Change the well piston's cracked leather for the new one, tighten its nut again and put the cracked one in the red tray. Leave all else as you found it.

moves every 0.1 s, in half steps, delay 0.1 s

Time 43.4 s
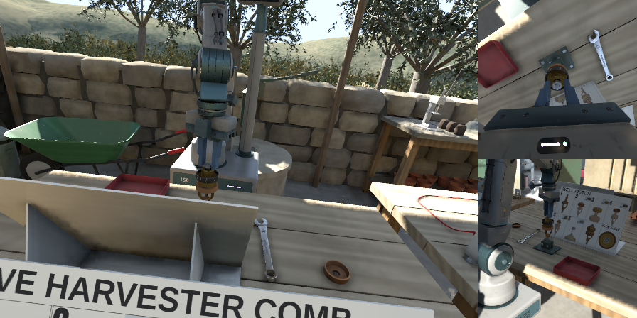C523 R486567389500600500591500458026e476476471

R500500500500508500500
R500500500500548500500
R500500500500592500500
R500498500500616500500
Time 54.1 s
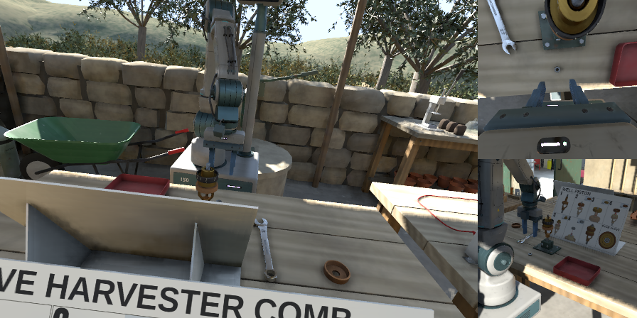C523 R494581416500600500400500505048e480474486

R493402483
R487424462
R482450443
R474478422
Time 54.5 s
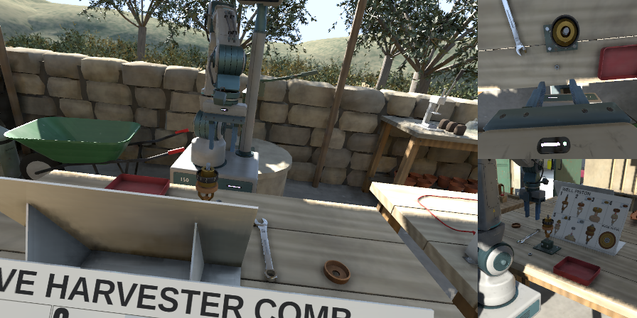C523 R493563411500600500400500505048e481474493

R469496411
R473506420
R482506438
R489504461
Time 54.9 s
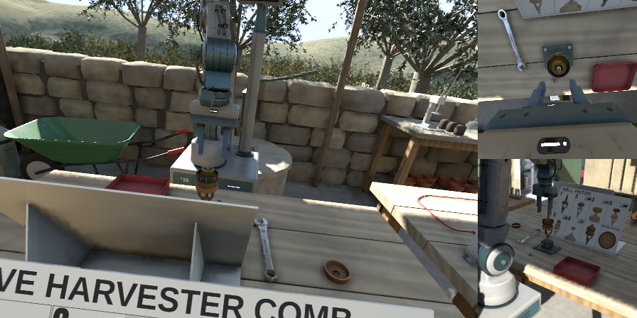C523 R487562393500600501400500505048e476475475

R492504475
R496502489
hold
hold
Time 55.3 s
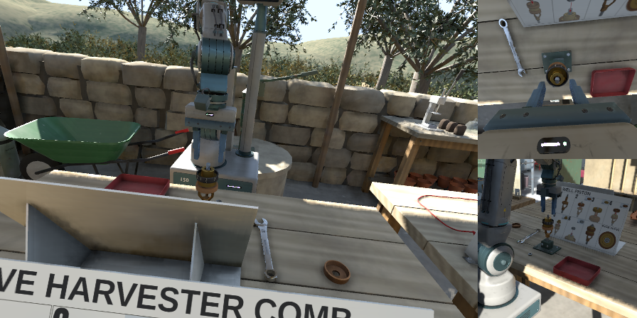C523 R486562389500600501400500505048e475476472

hold
hold
R500508500
R500518500
R500528500
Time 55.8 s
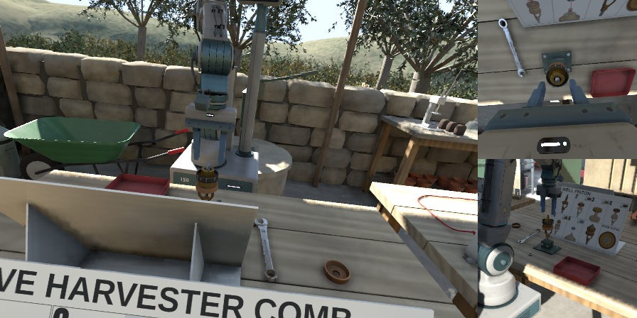C523 R486564389500600500400500505048e475476471

R500532500
R501528502
R501522502
R501514502
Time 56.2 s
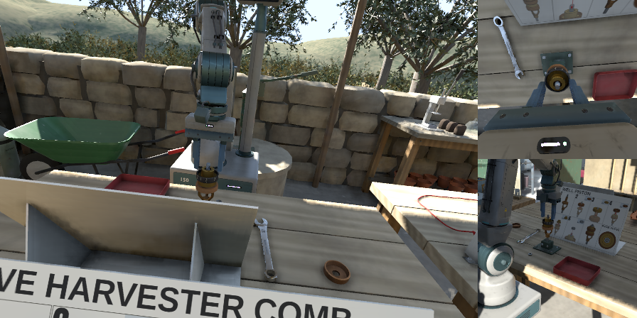C523 R486570390500600501400500505048e475476469

R500510500
hold
hold
R500498500500500500460
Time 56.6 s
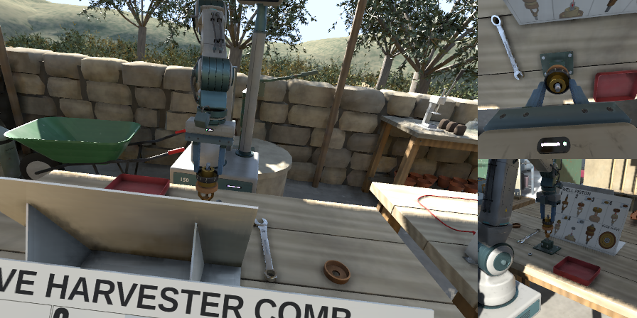C523 R486571390500600501400500505048e475477469

R500498500500500500460
R500500500500500500461
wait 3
R500490500
R500476500
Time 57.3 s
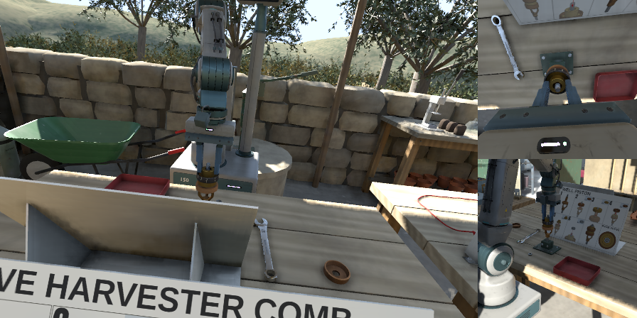C523 R486571390500600501400500505031e475477469

R500460500
R500450500
R500446504
R495450510
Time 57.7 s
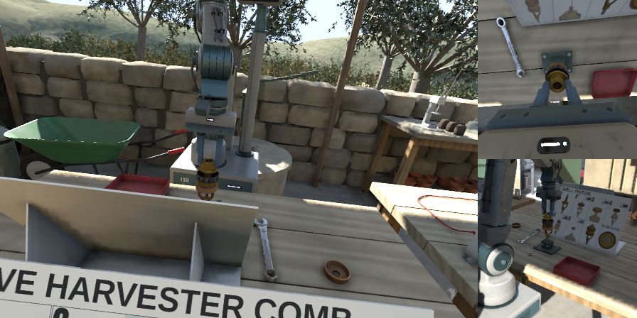C523 R487562390500600501400500505031e476476473

R488464529
R480480549
R472490571
R467498586
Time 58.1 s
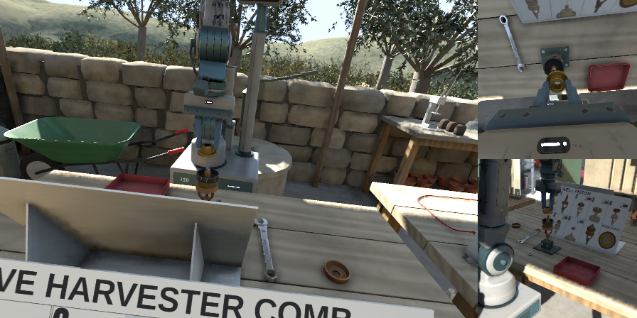C523 R484556397500600500400500505031e478474484

R465510587
R471526578
R479550556
R485574534
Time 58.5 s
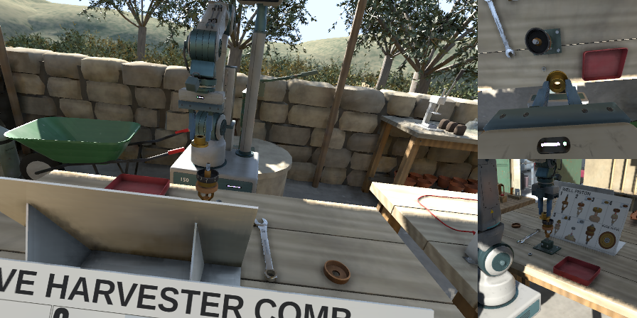C523 R477560414500600500400500505031e482474498

R492592514
R497602503
R500604500
R500604500
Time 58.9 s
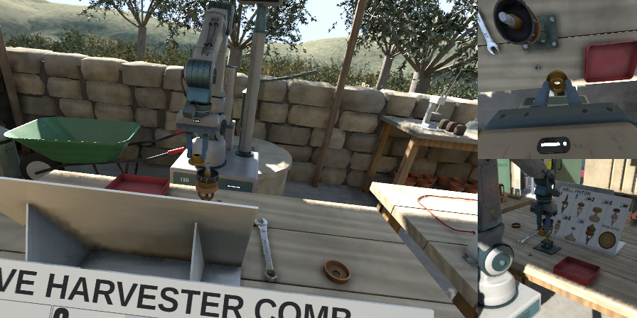C523 R475577417500600501400500505031e480474492

R500596500
R500586500
R500566500
R502548499
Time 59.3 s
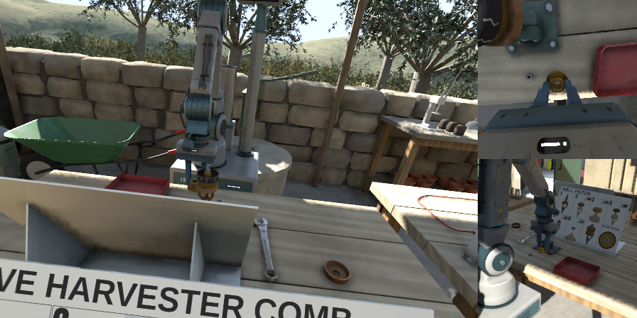C523 R475598417500600501400500505031e475475477

R500534500
R500526500
R500516500
R500508500
